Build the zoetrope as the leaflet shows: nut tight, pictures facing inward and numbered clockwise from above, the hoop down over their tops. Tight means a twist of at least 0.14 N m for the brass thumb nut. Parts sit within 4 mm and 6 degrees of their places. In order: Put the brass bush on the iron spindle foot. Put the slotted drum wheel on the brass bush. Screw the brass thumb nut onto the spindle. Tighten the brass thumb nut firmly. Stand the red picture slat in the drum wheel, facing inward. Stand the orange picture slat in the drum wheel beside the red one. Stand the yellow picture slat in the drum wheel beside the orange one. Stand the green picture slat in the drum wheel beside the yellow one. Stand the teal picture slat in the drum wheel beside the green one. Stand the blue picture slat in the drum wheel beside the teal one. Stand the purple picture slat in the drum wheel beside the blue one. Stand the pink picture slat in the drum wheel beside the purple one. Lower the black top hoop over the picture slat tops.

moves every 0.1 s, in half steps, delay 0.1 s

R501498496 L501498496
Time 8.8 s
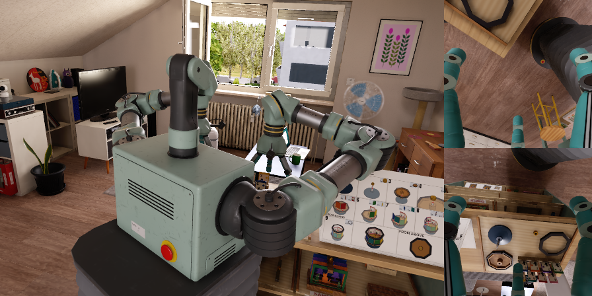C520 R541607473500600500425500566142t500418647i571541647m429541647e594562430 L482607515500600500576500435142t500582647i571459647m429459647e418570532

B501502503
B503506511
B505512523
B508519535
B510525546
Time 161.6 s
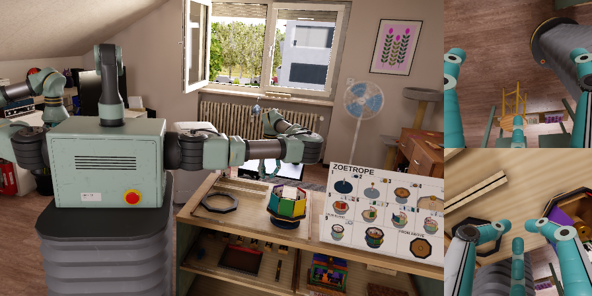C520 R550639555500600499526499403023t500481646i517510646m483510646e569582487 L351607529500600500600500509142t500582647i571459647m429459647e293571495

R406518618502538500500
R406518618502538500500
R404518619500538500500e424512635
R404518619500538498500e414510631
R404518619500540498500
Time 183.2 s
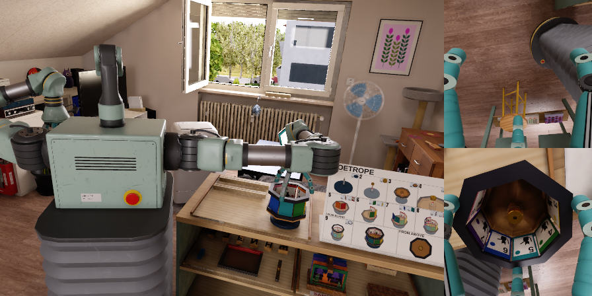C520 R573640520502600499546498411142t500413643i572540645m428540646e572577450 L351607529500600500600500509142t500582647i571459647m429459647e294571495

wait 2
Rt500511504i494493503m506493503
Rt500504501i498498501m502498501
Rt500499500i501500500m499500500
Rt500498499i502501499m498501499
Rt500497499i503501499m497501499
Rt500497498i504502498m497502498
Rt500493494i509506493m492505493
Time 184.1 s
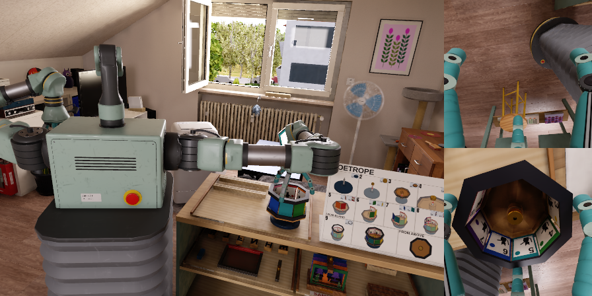C520 R573640520502600499546499411142t500409642i575542644m425542645e572577450 L351607529500600500600500509142t500582647i571459647m429459647e294571495

Rt500494495m492505493
Rt500497497m494504495
Rt500500501i502502498
R498494498t500501501m500501500
R498474498502500502500
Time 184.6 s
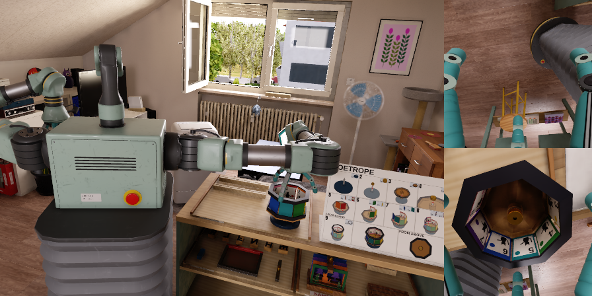C520 R573640520502600499546499411142t500404638i583547638m417547638e572577450 L351607529500600500600500509142t500582647i571459647m429459647e294571495

R499448496
R496420487501500504500
R492406476e497484483
R489410470e496482479
R489426470e497488483
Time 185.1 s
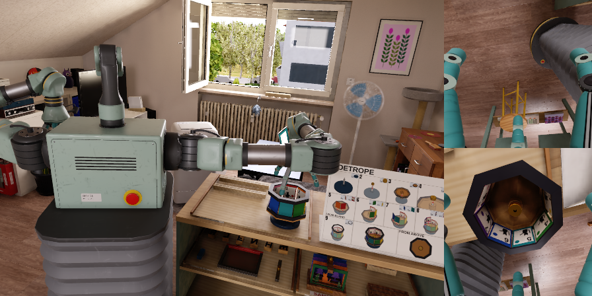C520 R573629518500600500546500411142t500404638i583547638m418548638e572574447 L351607529500600500600500509142t500582647i571459647m429459647e294571495

R492452476
hold
hold
hold
hold
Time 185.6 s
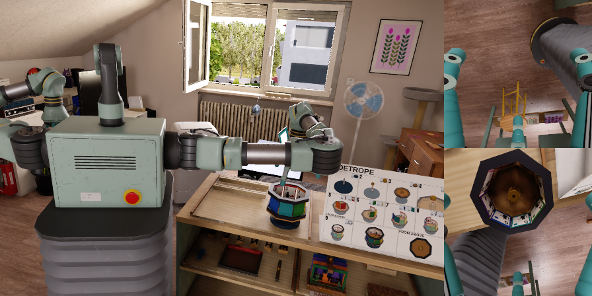C520 R572622515500600500546500411142t500404638i583547638m418548638e571573445 L351607529500600500600500509142t500582647i571459647m429459647e293570495

hold
hold
hold
hold
hold
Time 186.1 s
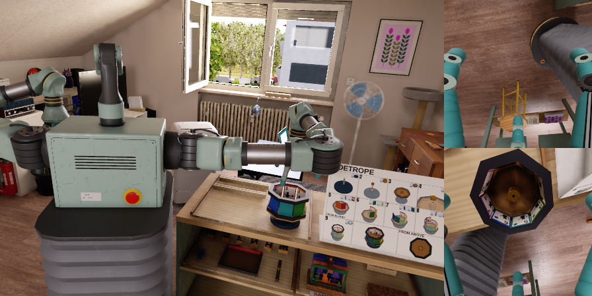C520 R572622515500600500546500411142t500404638i583547638m418548638e571573445 L351607529500600500600500509142t500582647i571459647m429459647e293570495

hold
R496496497
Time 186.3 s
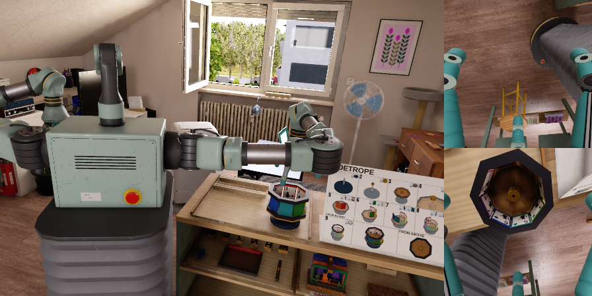C520 R572622515500600500546500411142t500404638i583547638m418548638e571573445 L351607529500600500600500509142t500582647i571459647m429459647e293570495

done
